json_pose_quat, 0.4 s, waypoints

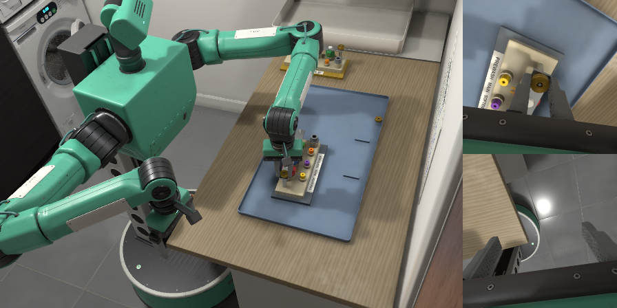R 440 -373 245, 0 0 -100, 0 -100 0, 110. L 533 17 107, 0 0 -100, -92 -40 0, 24. Base. Camera 956 -796 1161, -42 56 -72, 86 49 -12
{"right": {"position": [0.440, -0.373, 0.245], "rotation": [0.001, -1.000, 0.000, 0.001], "gripper": 0.110}, "left": {"position": [0.533, 0.017, 0.107], "rotation": [0.000, 0.837, -0.548, 0.002], "gripper": 0.024}, "base": [0.000, 0.000, 0.000]}

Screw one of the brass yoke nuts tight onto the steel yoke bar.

{"right": {"position": [0.440, -0.372, 0.246]}, "left": {"position": [0.533, 0.018, 0.107], "rotation": [0.000, 0.838, -0.546, 0.002], "gripper": 0.039}}
